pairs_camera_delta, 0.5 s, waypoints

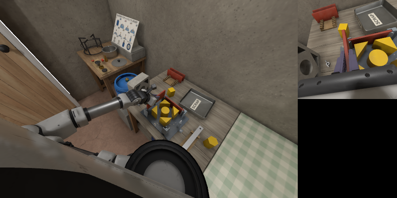R 54 -15 666, 58 -4 81, 67 58 -46, 9. Base. Camera 1433, 0 -62 -79

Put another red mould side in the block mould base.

position x=-1 y=+24 z=+31 grip=-9 | base forward=+0 left=+0 turn_left=+0.0
